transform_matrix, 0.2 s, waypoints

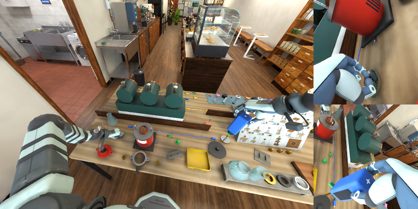R 470 -299 1202, 1 -1 -100, 70 71 0, 35, tips 13 16 104, 20 64 105, 6 64 105, -8 32 49. L 476 366 822, 24 3 -97, -60 79 -13, 0, tips 15 -31 90, 15 -47 91, 5 -36 58, -8 -34 52. Base. Head 10 45. Camera 135 14 1563, 69 12 -71, 17 -98 0
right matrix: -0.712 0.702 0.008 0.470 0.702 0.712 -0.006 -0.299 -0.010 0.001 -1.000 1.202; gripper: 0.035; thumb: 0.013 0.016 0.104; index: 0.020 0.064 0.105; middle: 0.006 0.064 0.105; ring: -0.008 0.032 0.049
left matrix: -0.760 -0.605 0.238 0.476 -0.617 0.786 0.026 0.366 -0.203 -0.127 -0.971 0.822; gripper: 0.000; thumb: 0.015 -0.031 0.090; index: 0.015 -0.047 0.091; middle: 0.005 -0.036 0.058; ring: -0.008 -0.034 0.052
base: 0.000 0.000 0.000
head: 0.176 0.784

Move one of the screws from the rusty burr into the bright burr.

right matrix: -0.712 0.702 0.008 0.470 0.702 0.712 -0.006 -0.299 -0.010 0.002 -1.000 1.203; gripper: 0.020; thumb: 0.017 0.056 0.087; index: 0.018 0.041 0.099; middle: 0.005 0.043 0.098; ring: -0.009 0.031 0.049
left matrix: -0.678 -0.707 0.201 0.476 -0.721 0.693 0.006 0.368 -0.143 -0.141 -0.980 0.822; thumb: 0.014 -0.033 0.089; index: 0.015 -0.045 0.091; middle: 0.005 -0.036 0.059; ring: -0.008 -0.035 0.051
